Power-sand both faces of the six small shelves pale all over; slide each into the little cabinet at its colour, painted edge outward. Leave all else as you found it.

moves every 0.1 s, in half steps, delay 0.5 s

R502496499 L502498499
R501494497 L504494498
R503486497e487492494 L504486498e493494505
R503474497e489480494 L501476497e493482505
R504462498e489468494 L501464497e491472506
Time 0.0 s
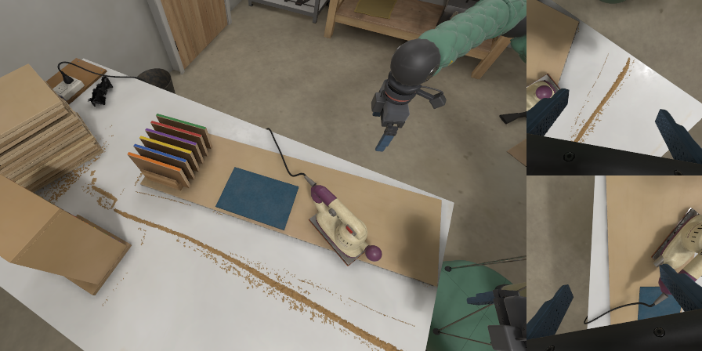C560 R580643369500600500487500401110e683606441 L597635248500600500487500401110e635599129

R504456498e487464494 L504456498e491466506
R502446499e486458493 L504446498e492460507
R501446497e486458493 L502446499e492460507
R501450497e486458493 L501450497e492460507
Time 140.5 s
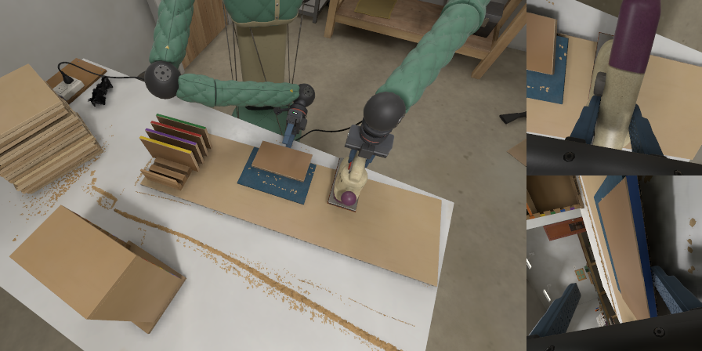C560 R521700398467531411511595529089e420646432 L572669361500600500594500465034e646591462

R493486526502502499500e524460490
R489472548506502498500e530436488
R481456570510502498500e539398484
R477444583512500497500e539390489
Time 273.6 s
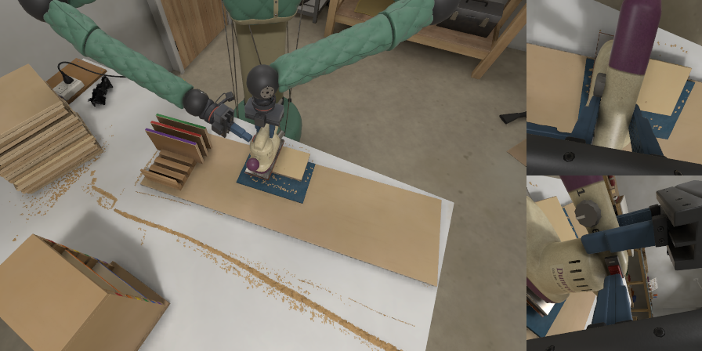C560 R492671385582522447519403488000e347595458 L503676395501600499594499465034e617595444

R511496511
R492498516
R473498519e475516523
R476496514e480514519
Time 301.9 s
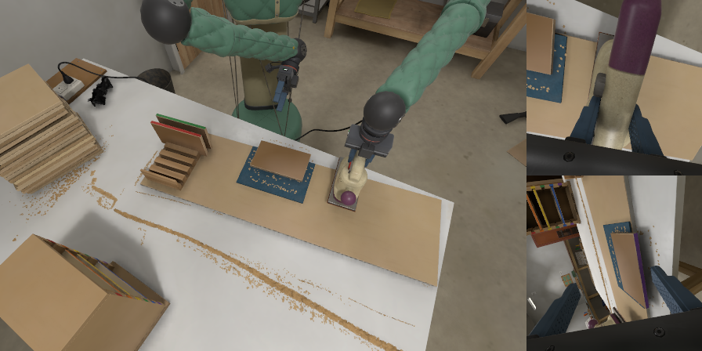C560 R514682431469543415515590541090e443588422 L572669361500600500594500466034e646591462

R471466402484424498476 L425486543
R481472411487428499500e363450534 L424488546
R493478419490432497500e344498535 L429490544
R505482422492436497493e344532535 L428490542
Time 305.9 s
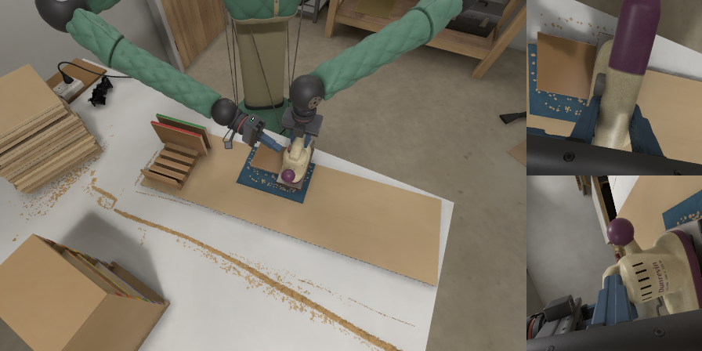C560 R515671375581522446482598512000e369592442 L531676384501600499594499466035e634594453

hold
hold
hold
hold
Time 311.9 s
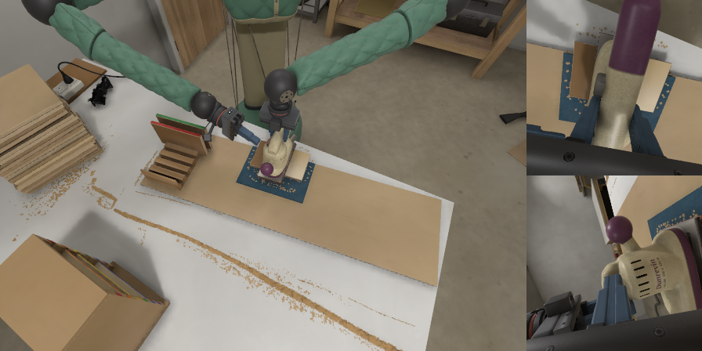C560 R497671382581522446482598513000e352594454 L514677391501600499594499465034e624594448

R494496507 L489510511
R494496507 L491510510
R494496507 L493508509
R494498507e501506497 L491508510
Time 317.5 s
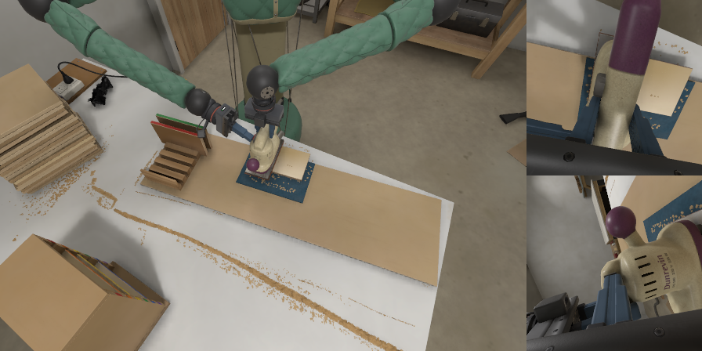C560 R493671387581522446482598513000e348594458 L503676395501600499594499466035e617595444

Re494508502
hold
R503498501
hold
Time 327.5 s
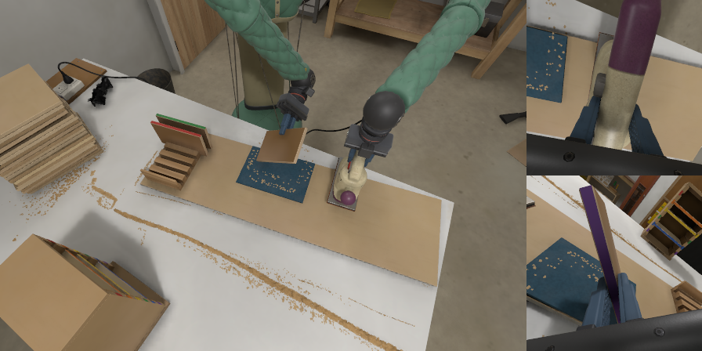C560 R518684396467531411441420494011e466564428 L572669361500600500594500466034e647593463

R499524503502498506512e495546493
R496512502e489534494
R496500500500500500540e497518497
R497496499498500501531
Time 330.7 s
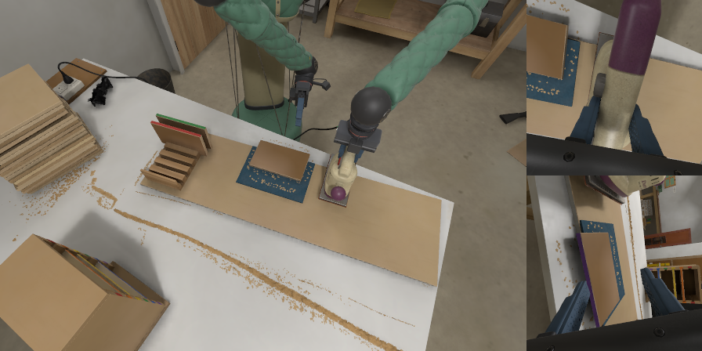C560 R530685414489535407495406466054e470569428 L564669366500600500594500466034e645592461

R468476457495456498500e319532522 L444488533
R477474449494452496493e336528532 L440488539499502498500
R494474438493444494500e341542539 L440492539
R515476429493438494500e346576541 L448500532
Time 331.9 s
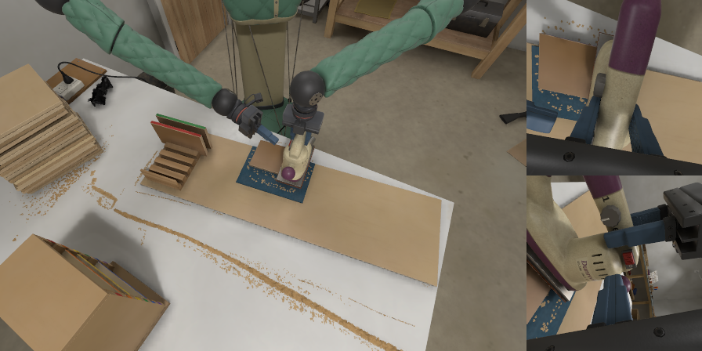C560 R514672380580523444519403487000e373582440 L530676385500600500594500465034e634595454

R506496489 L500508504502502499500
R502496478 L500508504
R500496474
hold
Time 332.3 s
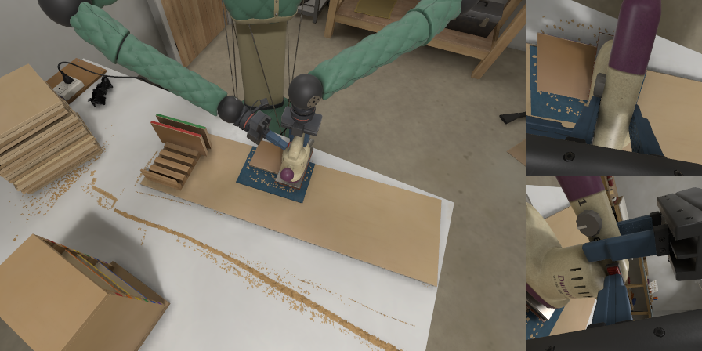C560 R520671377581522446518402488000e376586438 L530677385500600499594500465034e634596453

R493496494
R476496503
R471496509
R480496510
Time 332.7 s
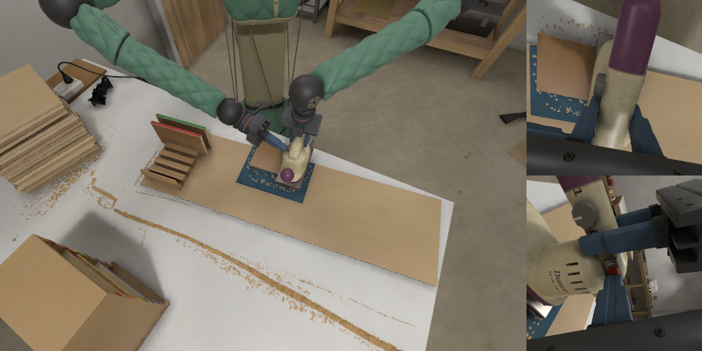C560 R519671375582522447518402488000e375588438 L530676385500600499594499466035e634595453

hold
hold
hold
hold
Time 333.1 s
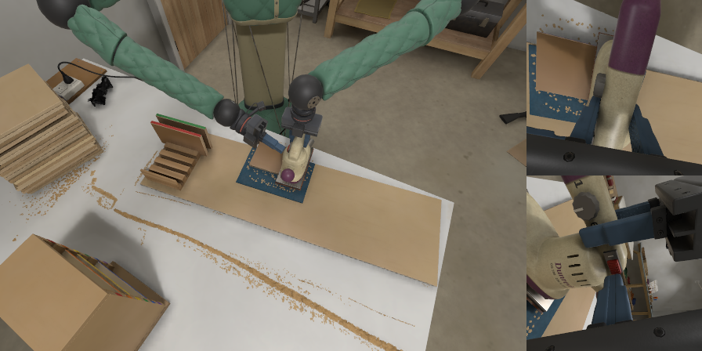C560 R516671374581522446518402488000e373589440 L530677385501600499594499466035e634595453

hold
hold
hold
hold
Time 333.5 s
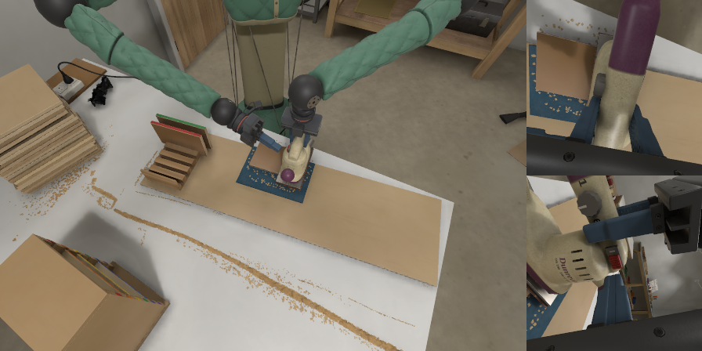C560 R515671375581522446518402488000e371589441 L530676385501600499594499466035e634595453

hold
hold
hold
hold
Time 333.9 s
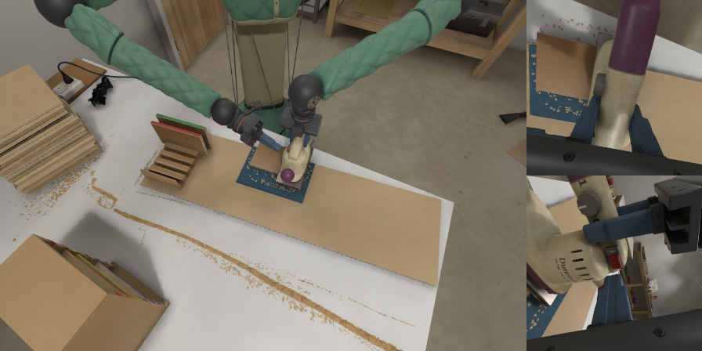C560 R514671375581522446518402488000e371588441 L530676385501600499594499465035e634595453

hold
hold
hold
hold
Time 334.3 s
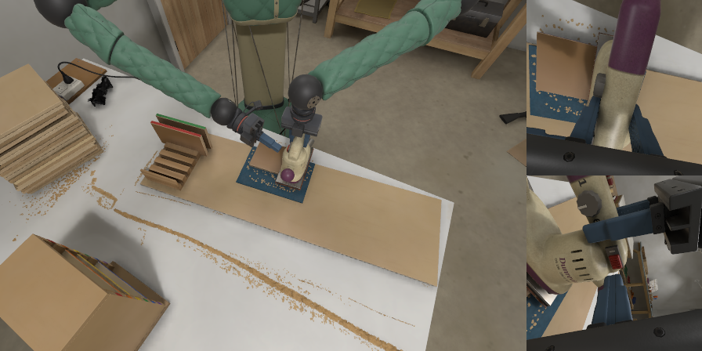C560 R514671375581522446518402488000e371588441 L530676385501600499594499465035e634595453

hold
hold
hold
hold
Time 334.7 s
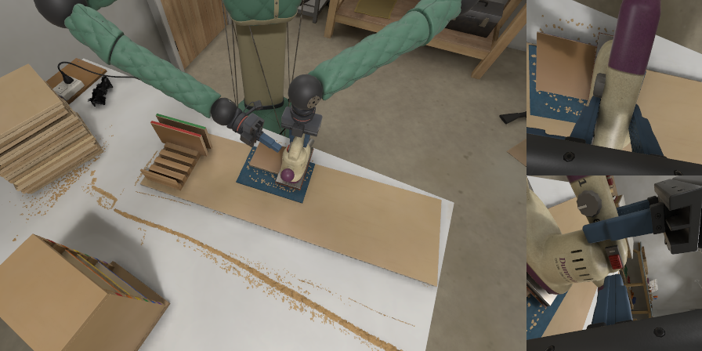C560 R514671375581522446518402488000e371588441 L530676385501600499594499465035e634595453

hold
hold
hold
hold
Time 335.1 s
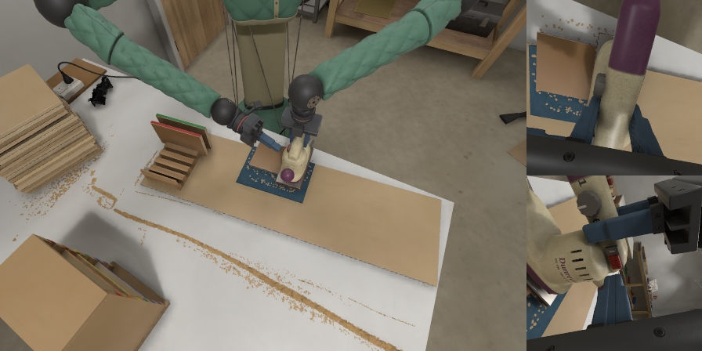C560 R514671375581522446518402488000e371588441 L530676385501600499594499465035e634595453

hold
hold
hold
hold
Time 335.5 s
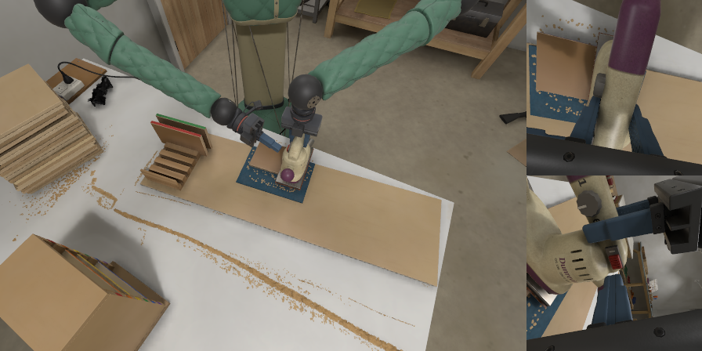C560 R514671375581522446518402488000e371588441 L530676385501600499594499465035e634595453

R505498502
hold
hold
hold
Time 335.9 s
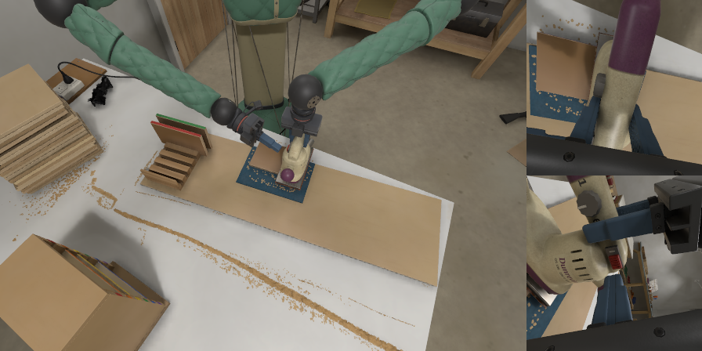C560 R514671375581522446518402488000e371588441 L530676385501600499594499465035e634595453

hold
hold
hold
hold
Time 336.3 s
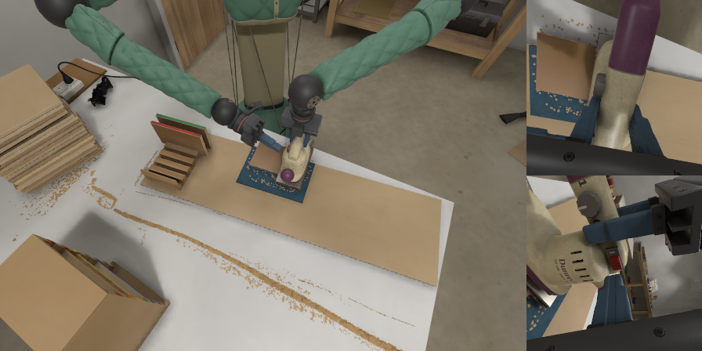C560 R515671375581522446518402488000e371589441 L530676385501600499594499465035e634595453

R499496503 L500510506
R495496504 L499510507
R492496507 L495510509
R492496507 L491510510
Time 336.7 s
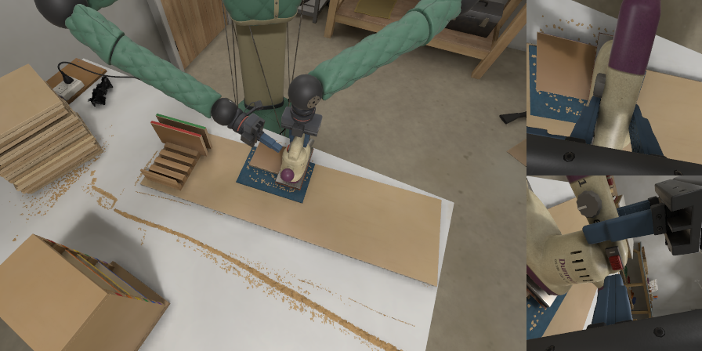C560 R515671375581522446518402488000e371589441 L530676385501600499594499465035e634595453

R491496506 L489510511
R491498506 L491510510
R492498507 L491510510
R492498507 L489510511
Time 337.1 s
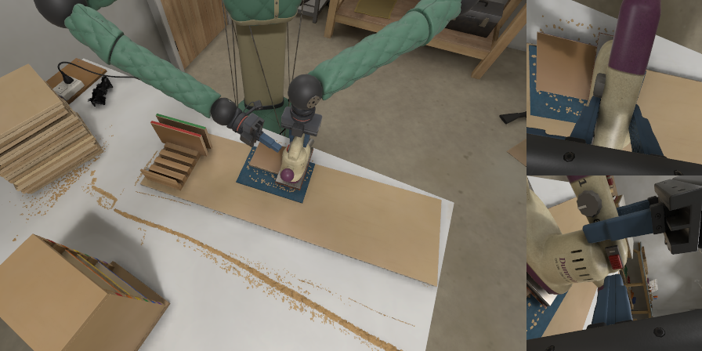C560 R514671375581522446518402488000e371589441 L530676385501600499594499465035e634595453

R491496506 L490510508
R491496506 L489510511
R491496506 L489510511
R492498507 L491510510
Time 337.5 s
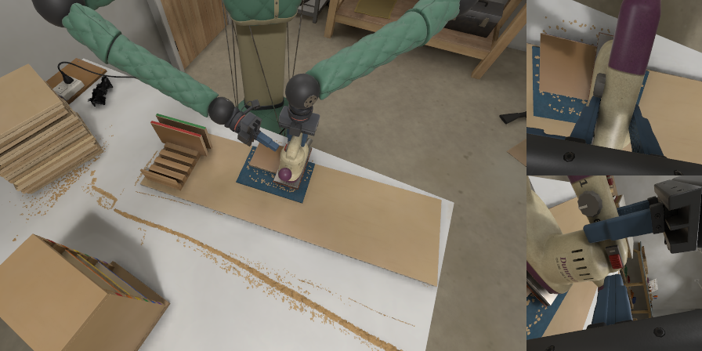C560 R512671376581522446518402488000e368589443 L528676386501600499594499465035e632595452

R492498507 L489510511
R492496507 L489510511
R491496506 L491510510
R491496506 L491510510
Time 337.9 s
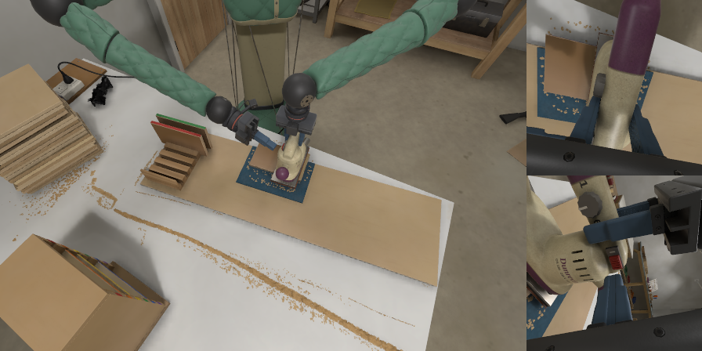C560 R510671377581522446518402488000e366589444 L526676386501600499594499465035e631595452

R492498507 L489508511
R492496507 L487510512
R490496506 L489510511
R491496506 L491508510
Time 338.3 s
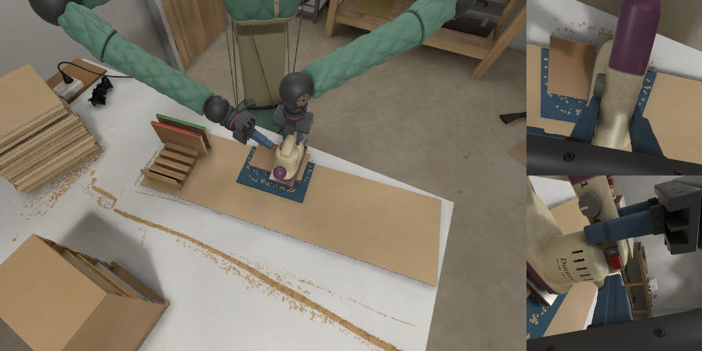C560 R508671378581522446518402488000e364589445 L524677387501600499594499465035e630595451

R492498507 L489510511
R492498507 L489510511
R491496506 L489508511
R493496505 L487510512
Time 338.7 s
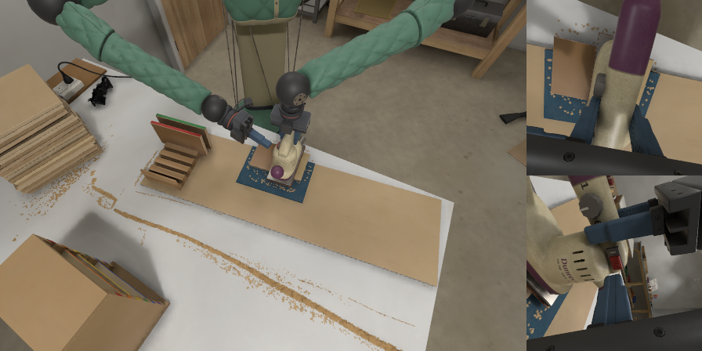C560 R506671379581522446518402488000e362589447 L522677388501600499594499465035e629595450

R492496507 L489510511
R492498507e490526506 L491508510
R492498507e490530506 L489510511
R492498507e489532509 L489510511
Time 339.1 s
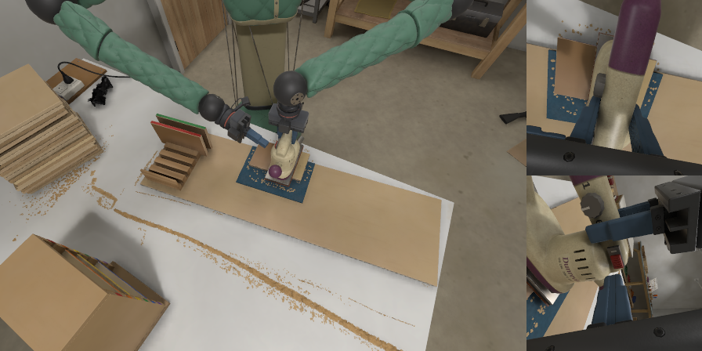C560 R504671380581522446518402488000e360590448 L520677388501600499594499465035e628596450

R491496506e493522505 L490508508
R492500507e495524504 L491510510
R495490504 L491510510
R494498507 L491508510
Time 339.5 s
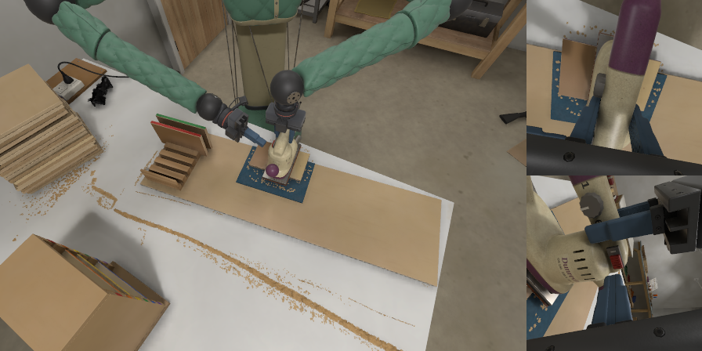C560 R502672381581522446518402488000e358591449 L518677389501600499594499465035e627596449

R494496507 L489510511
R492496507 L489510511
R491498506 L491508510
R491496506 L491510510
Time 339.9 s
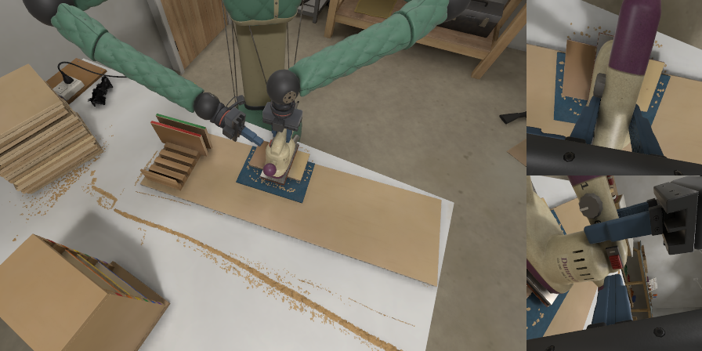C560 R500671382581522446518402488000e354594452 L516677390501600499594499465034e625596448

R492496507 L489510511
R494496507 L491510510
R494498507 L489510511
R494498507 L489510511
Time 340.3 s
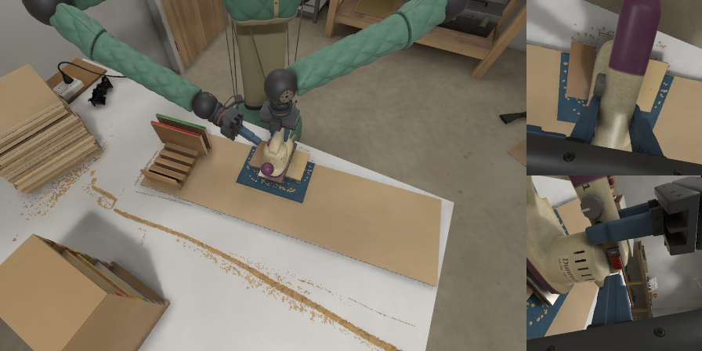C560 R498671382581522446518402488000e352594454 L514677390501600499594499465034e624596448

R492496507 L493508509
R492496507 L491510510
R492496507 L489510511
R492498507 L491510510
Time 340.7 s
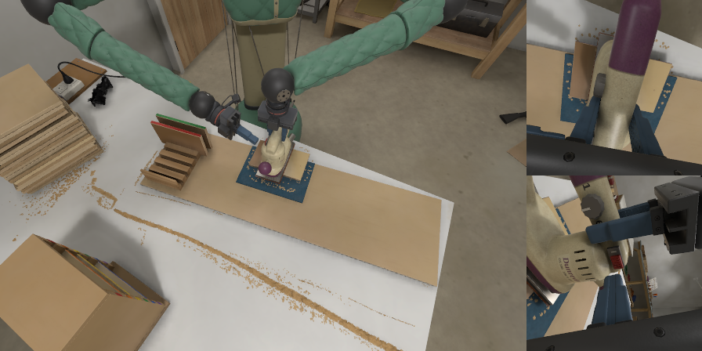C560 R496671383581522446518402488000e350595455 L512677391501600499594499465034e623596447

R494498507 L491510510
R493498505 L491510510
R493496505 L491510510
R492496507 L491510510
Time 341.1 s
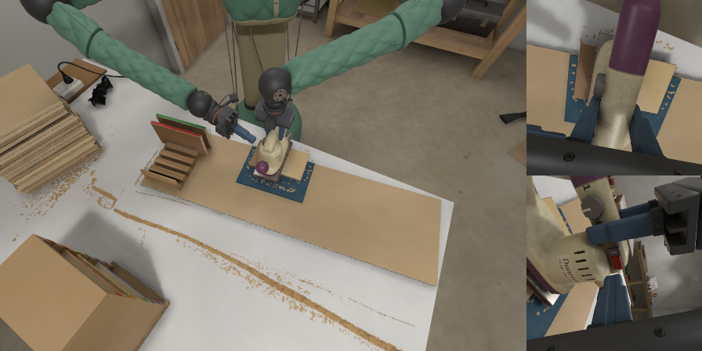C560 R494671384581522446518402488000e348595457 L510677392501600499594499465034e622596446

R492496507 L491510510
R492498507 L491510510
R494498507 L491510510
R494498507 L493510509
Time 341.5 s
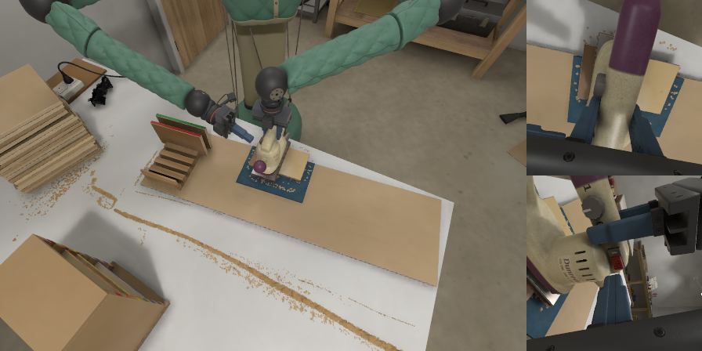C560 R492671385581522446518402488000e347596459 L508677393501600499594499465034e620596446

R494496507 L493508509
R492496507 L491510510
R492496507 L489510511
R492496507 L491510510
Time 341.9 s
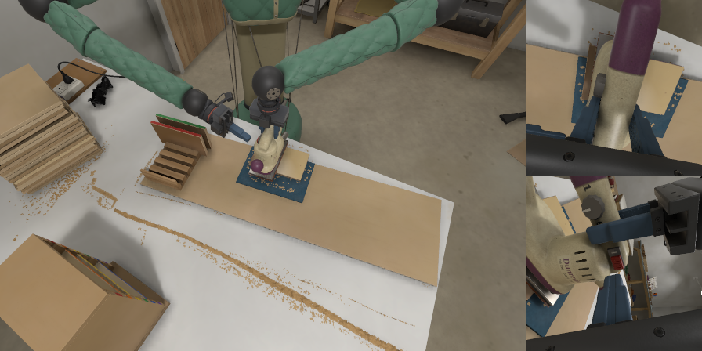C560 R490671386581522446518402488000e345596460 L506677394501600499594499465034e619596445

R496496506 L491510510
R498496505 L489510511e484516493
L493508509e487514494
R501496502 L493510509e487516494
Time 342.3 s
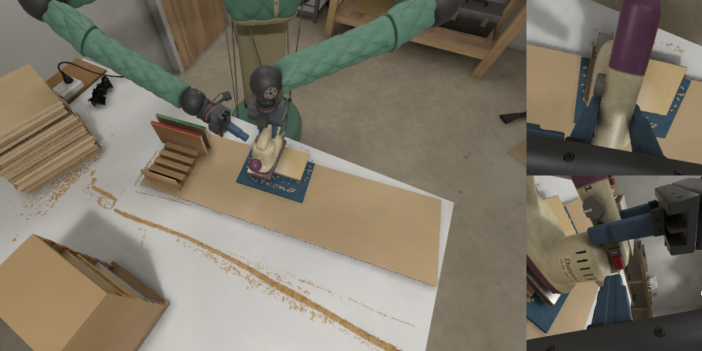C560 R487671387581522446518402488000e343597463 L504677394501600499594499465034e618596444

Le490520496
R502496504
hold
hold
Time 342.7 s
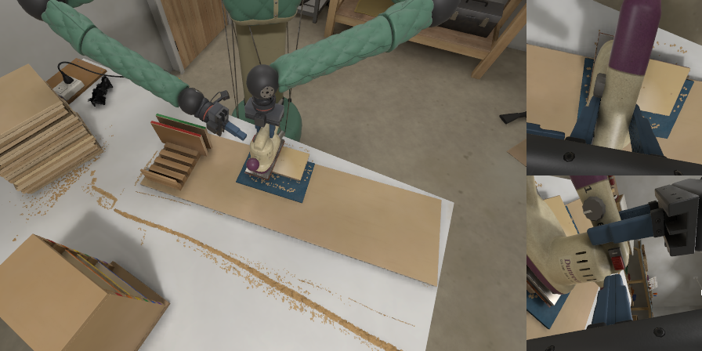C560 R486671387581522446518402488000e342596464 L503677395501600499594499465034e616596444

hold
hold
hold
hold
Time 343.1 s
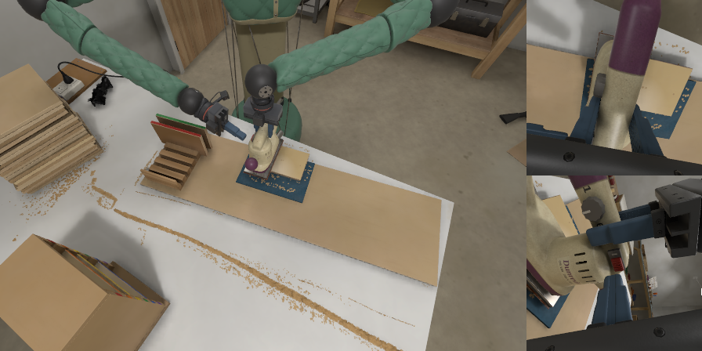C560 R486672388581522446518402488000e342597464 L502677395501600499594499465034e616597444

hold
hold
hold
hold
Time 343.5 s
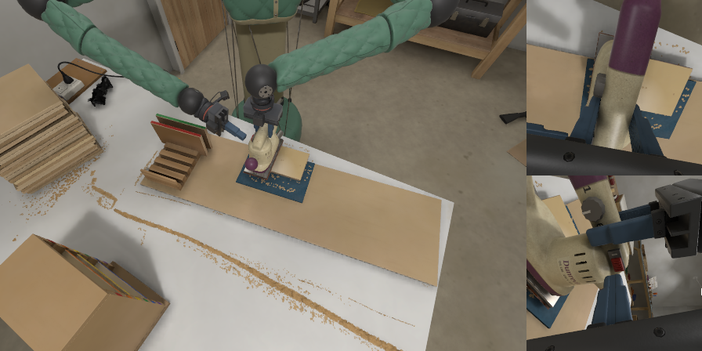C560 R486672387581522446518402488000e342597464 L502677395501600499594499465034e616597444

hold
hold
hold
hold
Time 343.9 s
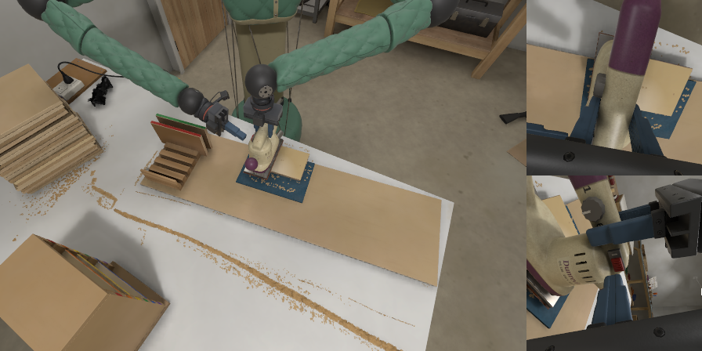C560 R486672387581522446518402488000e342597464 L502677395501600499594499465034e616597444

hold
hold
hold
hold
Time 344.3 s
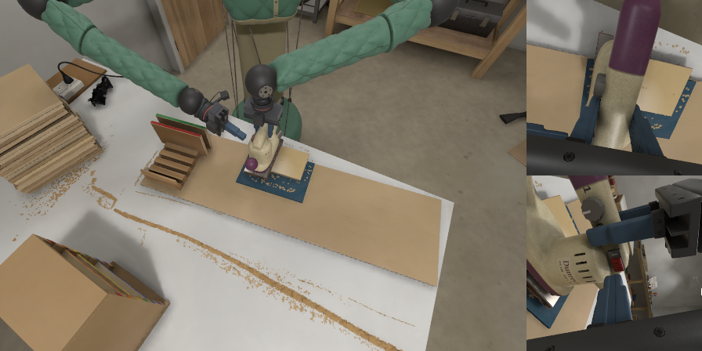C560 R486671387581522446518402488000e342597464 L502677395501600499594499465034e616597444

hold
hold
hold
hold
